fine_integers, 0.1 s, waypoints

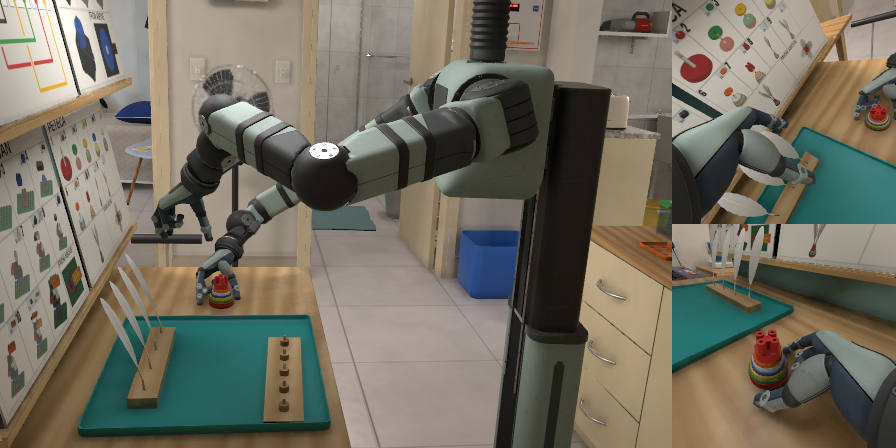R 550 -117 812, -32 63 -71, 90 44 -1, 47, tips 13 0 104, 14 81 106, 6 37 58, -8 35 52. L 574 73 1009, -11 -22 -97, -95 30 4, 70, tips 12 2 106, 19 -80 107, 5 -82 106, -9 -34 55. Base. Camera 325 1257 1364, -1 -96 -27, -100 0 4
54992,-11714,81176,-12825,-20525,-5154,4653,1304,1,10419,1350,8109,10562,554,3719,5848,-849,3501,5177,57432,7272,100940,17256,-23481,1704,7010,1247,166,10556,1947,-8009,10693,547,-8200,10554,-863,-3381,5535,0,0,0

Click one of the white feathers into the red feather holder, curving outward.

54701,-11508,81541,-13104,-20182,-5504,4450,1299,12,10416,1289,7768,10524,554,3619,6248,-847,3356,5539,58639,13723,100920,18232,-20859,2488,6060,1259,-215,10417,2034,-7660,10527,543,-7393,10515,-864,-3387,5611,-7,-30,-1
